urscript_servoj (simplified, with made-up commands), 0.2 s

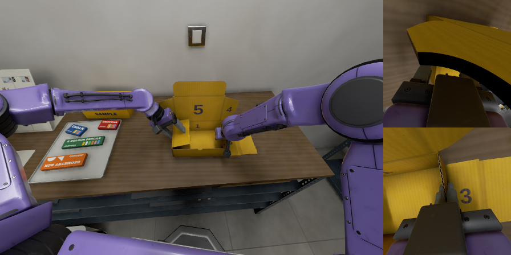R joints 136 -6 20 105 -78 -15 88, 562 -86 20, 48 7 -87, 17 -99 1, 6. L joints 125 44 43 105 -30 -49 52, 513 124 84, 8 -51 -86, 13 -85 51, 60. Torso joints 716. Base. Head 7 49. Camera 125 10 579, 65 8 -76, 12 -99 0
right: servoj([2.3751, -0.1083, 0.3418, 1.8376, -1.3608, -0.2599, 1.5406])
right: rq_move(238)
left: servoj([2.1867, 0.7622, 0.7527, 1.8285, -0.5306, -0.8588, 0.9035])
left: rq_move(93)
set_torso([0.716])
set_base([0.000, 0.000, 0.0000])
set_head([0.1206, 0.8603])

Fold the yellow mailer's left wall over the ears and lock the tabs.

right: servoj([2.3604, -0.1271, 0.3260, 1.8270, -1.3832, -0.2397, 1.5611])
right: rq_move(255)
left: servoj([2.2425, 0.6923, 0.6932, 1.8628, -0.6175, -0.7899, 0.9908])
left: rq_move(102)
set_base([0.000, 0.000, 0.0001])
